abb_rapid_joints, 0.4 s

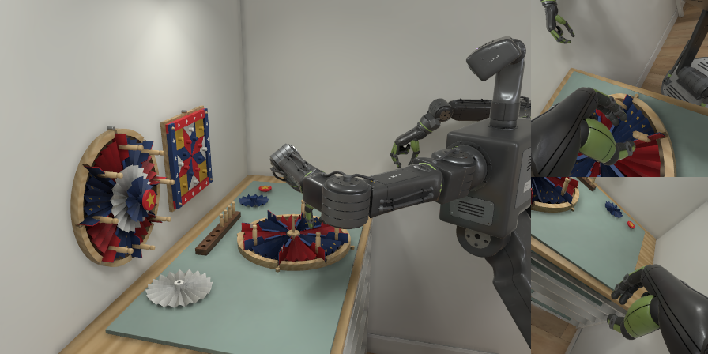R joints 98 73 -91 128 78 -61 30, 421 -222 1006, 1 0 -100, 87 50 1, 22, tips 15 28 124, 24 66 126, 6 65 125, -10 40 66, -21 39 60. L joints 98 83 -96 109 126 -78 -71, 353 323 980, 1 1 -100, 5 100 1, 33, tips 17 -21 125, 24 -69 126, 6 -70 126, -10 -41 66, -21 -39 60. Torso joints 404. Base. Camera -429 1214 1511, 71 -63 -32, -68 -74 -3
T_ROB_R: MoveAbsJ [98.2,72.8,-90.7,128.1,78.3,-60.8,29.6], vmax, fine, tool0;
T_ROB_R: g_MoveTo 22.2;
T_ROB_R: Set_thumb [14.6,28.3,124.4];
T_ROB_R: Set_index [23.9,65.6,125.8];
T_ROB_R: Set_middle [6.2,65.4,125.3];
T_ROB_R: Set_ring [-10.0,40.1,65.9];
T_ROB_R: Set_little [-21.5,38.7,59.6];
T_ROB_L: MoveAbsJ [98.4,83.4,-96.3,108.7,125.6,-77.5,-71.1], vmax, fine, tool0;
T_ROB_L: g_MoveTo 32.9;
T_ROB_L: Set_thumb [17.2,-21.3,125.0];
T_ROB_L: Set_index [23.7,-68.8,125.8];
T_ROB_L: Set_middle [6.0,-69.6,125.6];
T_ROB_L: Set_ring [-10.1,-40.7,66.3];
T_ROB_L: Set_little [-21.1,-39.3,59.7];
Set_torso [403.8];
Set_base [0.0,0.0,0.0];

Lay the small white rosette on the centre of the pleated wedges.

T_ROB_R: g_MoveTo 22.5;
T_ROB_R: Set_thumb [14.8,27.8,124.4];
T_ROB_R: Set_index [23.8,65.7,125.8];
T_ROB_R: Set_middle [6.2,65.0,125.2];
T_ROB_R: Set_ring [-10.0,40.2,65.9];
T_ROB_R: Set_little [-21.2,38.7,59.6];
T_ROB_L: MoveAbsJ [95.7,90.9,-95.2,100.8,119.9,-68.0,-57.3], vmax, fine, tool0;
T_ROB_L: g_MoveTo 30.4;
T_ROB_L: Set_thumb [15.2,-24.3,125.0];
T_ROB_L: Set_index [23.7,-68.9,125.8];
T_ROB_L: Set_middle [6.0,-69.7,125.5];
T_ROB_L: Set_little [-20.8,-39.3,59.8];
Set_base [0.0,-0.1,0.0];
